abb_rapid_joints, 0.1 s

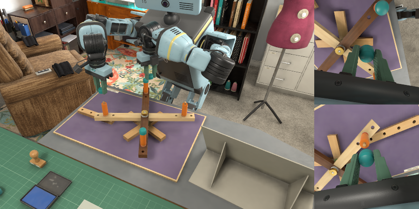R joints 135 5 -95 59 -72 97 52, 580 -22 224, 0 -1 -100, 5 -100 1, 27. L joints 132 28 -78 116 112 -100 -20, 373 79 231, 0 -1 -100, -92 38 0, 27. Torso joints 411. Base. Camera 1097 658 798, -63 -47 -62, -60 80 1
T_ROB_R: MoveAbsJ [134.9,5.1,-95.1,59.3,-72.4,96.9,51.6], vmax, fine, tool0;
T_ROB_R: g_MoveTo 26.6;
T_ROB_L: MoveAbsJ [131.8,27.7,-77.9,116.4,111.5,-100.2,-20.3], vmax, fine, tool0;
T_ROB_L: g_MoveTo 26.9;
Set_torso [410.8];
Set_base [0.0,0.0,0.0];

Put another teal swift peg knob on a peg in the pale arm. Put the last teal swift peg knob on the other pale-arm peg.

T_ROB_R: MoveAbsJ [135.0,3.8,-95.8,57.5,-72.0,96.7,51.0], vmax, fine, tool0;
T_ROB_R: g_MoveTo 0.4;
T_ROB_L: MoveAbsJ [133.8,38.2,-77.7,120.3,114.6,-102.2,-26.1], vmax, fine, tool0;
T_ROB_L: g_MoveTo 0.0;
Set_base [0.0,-0.1,0.0];
